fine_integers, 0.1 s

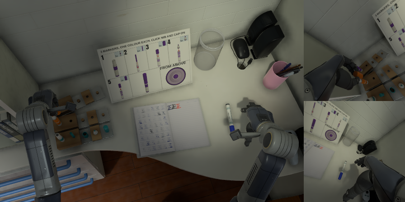R 457 -129 206, 0 0 -100, 100 0 0, 96, tips 15 -12 123, 21 106 124, 4 106 125, -13 107 122, -28 104 102. L 484 534 180, 0 0 -100, -94 -35 0, 12, tips 15 -32 124, 24 -61 125, 6 -57 125, -10 -42 58, -22 -41 53. Base. Camera 137 178 1132, 39 1 -92, 7 -100 1
45748,-12898,20591,-22211,-22217,45,9600,1493,-1202,12307,2112,10563,12425,394,10631,12533,-1255,10666,12163,-2816,10434,10224,48409,53393,18015,25745,-17963,14,1176,1529,-3218,12383,2416,-6080,12514,618,-5706,12532,-967,-4238,5780,-2154,-4069,5252,0,0,0

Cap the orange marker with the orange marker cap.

45768,-12935,20596,-22212,-22212,40,9600,1492,-1200,12307,2112,10562,12425,393,10631,12533,-1256,10666,12164,-2816,10434,10224,47781,55280,17981,25760,-17974,-4,0,1555,-3885,12197,2325,-5741,12410,578,-5390,12369,-973,-4253,5761,-2107,-4071,5298,3,3,1
